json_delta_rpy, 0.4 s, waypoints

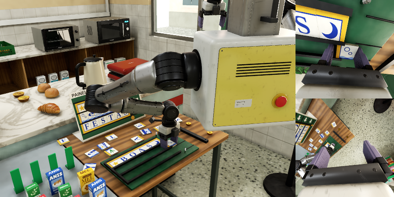R 507 -60 544, 21 0 -98, 0 -100 0, 94. L 306 180 24, 0 0 -100, 57 -82 0, 57. Base. Camera -724 388 697, 92 -10 -39, -12 -99 -2

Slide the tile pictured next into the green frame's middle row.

{"right": {"position": {"x": -0.1, "y": 0.0, "z": 0.0}}, "left": {"position": {"x": -0.5, "y": 39.7, "z": 32.4}, "rotation": {"roll": -0.1, "pitch": -0.1, "yaw": 1.0}, "grip": 0.64}, "base": {"forward": 0.0, "left": -0.1, "turn_left": 0.0}}
